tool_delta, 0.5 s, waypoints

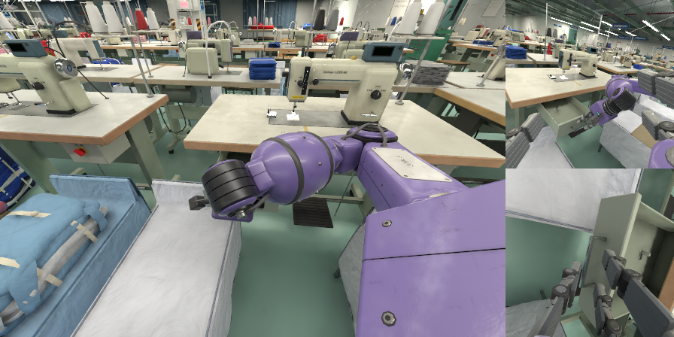R -39 401 337, -2 83 56, 9 -55 83, 26. L -314 109 149, 76 7 64, 61 -39 -69, 128. Camera 479, 0 62 78, 100 0 0

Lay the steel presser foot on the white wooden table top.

R515601516503509501500 L500500500
